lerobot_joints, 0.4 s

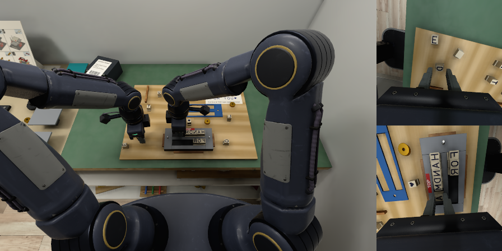R joints -33 47 2 99 -24 48 -37, 411 32 876, 0 0 -100, -100 0 0, 17. L joints 4 28 14 119 -39 44 -43, 389 178 877, 0 0 -100, 99 14 0, 33. Torso joints 497. Base. Head 0 58. Camera 42 1 1496, 54 0 -84, 0 -100 0
{"right_j1.pos": -32.5, "right_j2.pos": 47.3, "right_j3.pos": 2.1, "right_j4.pos": 99.0, "right_j5.pos": -24.4, "right_j6.pos": 47.9, "right_j7.pos": -37.2, "right_grip.pos": 15, "left_j1.pos": 4.3, "left_j2.pos": 28.1, "left_j3.pos": 13.7, "left_j4.pos": 118.5, "left_j5.pos": -39.3, "left_j6.pos": 44.4, "left_j7.pos": -42.6, "left_grip.pos": 30, "t1.pos": 496.7, "forward.pos": 0.0, "left.pos": 0.0, "turn_left.pos": 0.0, "pan.pos": 0.0, "tilt.pos": 57.5}

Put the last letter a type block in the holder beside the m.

{"right_j1.pos": -32.4, "right_j2.pos": 47.1, "right_j3.pos": 2.1, "right_j4.pos": 99.2, "right_j5.pos": -24.4, "right_j6.pos": 47.9, "right_j7.pos": -37.3, "right_grip.pos": 0, "left_j1.pos": 4.0, "left_j2.pos": 28.1, "left_j3.pos": 13.8, "left_j4.pos": 118.5, "left_j5.pos": -39.2, "left_j6.pos": 44.4, "left_j7.pos": -42.3, "left_grip.pos": 30, "t1.pos": 496.7, "forward.pos": 0.0, "left.pos": 0.0, "turn_left.pos": 0.0, "pan.pos": 0.0, "tilt.pos": 57.5}
